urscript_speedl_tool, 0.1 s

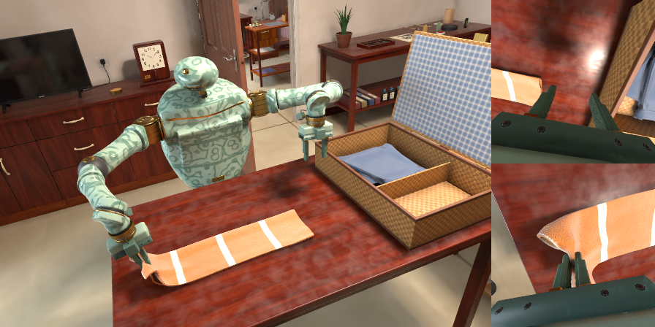R -376 733 716, 17 98 5, 90 -18 40, 8. L 187 640 1087, -4 99 -13, 95 8 29, 60. Base. Camera 1596, -5 51 86, 99 10 0

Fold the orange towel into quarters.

speedl(in_tool([0.001, 0.077, -0.120, 0.07, 0.02, 0.00]), a=5) # right
rq_move(245) # right
speedl(in_tool([0.000, 0.000, 0.000, 0.00, 0.00, 0.00]), a=5) # left
rq_move(116) # left
set_base([0.000, 0.000, 0.00])
